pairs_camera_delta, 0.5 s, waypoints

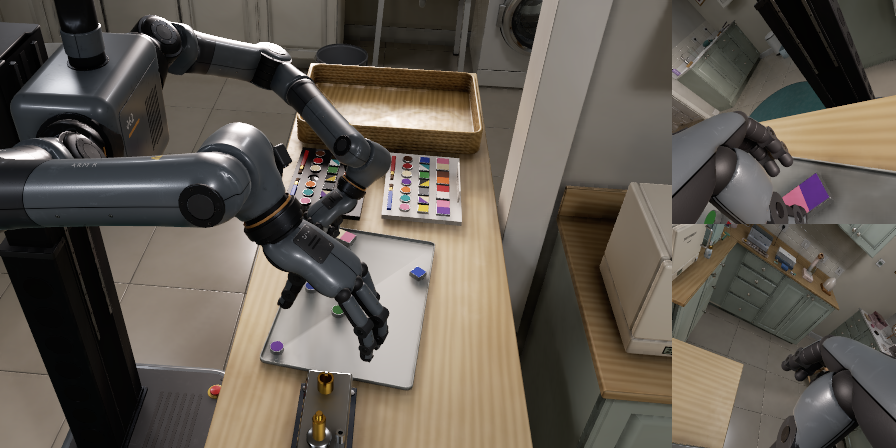R -6 107 787, -2 77 63, 91 27 -31, 96, tips 17 -13 122, 29 106 123, 6 107 125, -18 107 121. L -34 39 1491, -5 79 61, 84 -30 45, 42, tips 16 -18 124, 26 -76 125, 6 -76 125, -13 -40 67. Base. Camera 1033, 2 -77 -63

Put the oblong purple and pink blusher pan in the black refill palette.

R: position x=+0 y=+0 z=+0 rotation rx=-0.1 ry=-0.3 rz=-0.3 | L: position x=+0 y=+27 z=+21 rotation rx=+0.2 ry=-0.6 rz=+0.0 grip=-7 thumb thumb_x=+0 thumb_y=-5 thumb_z=+0 index index_x=-1 index_y=+5 index_z=+0 middle middle_x=+0 middle_y=+4 middle_z=+0 ring ring_x=+0 ring_y=+1 ring_z=+0 | base forward=+0 left=+0 turn_left=+0.0
